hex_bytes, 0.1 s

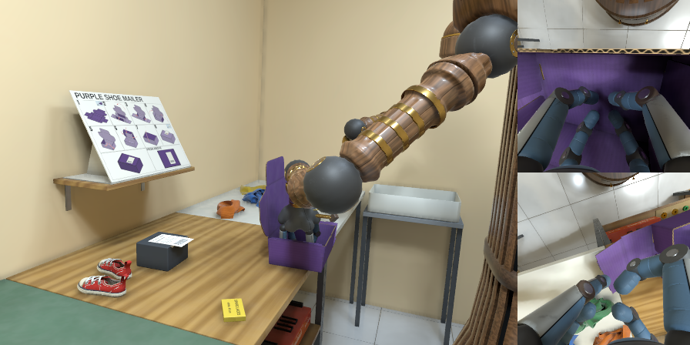R 321 333 1461, -17 99 -2, -98 -17 -10, 8, tips 0 3 177, 32 0 134, 0 31 136, -30 0 136. L 150 446 1200, 10 95 29, 44 22 -87, 29, tips 0 24 178, 25 0 179, 0 -24 179, -25 0 179. Base. Camera 471, 1 16 99, 100 -3 0

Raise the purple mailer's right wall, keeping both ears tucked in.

800800800800800800EC88008008007F37FA7E480280B7E87F77FE7D9800800800800800800CB0800800800800800800800800800800800800800800800
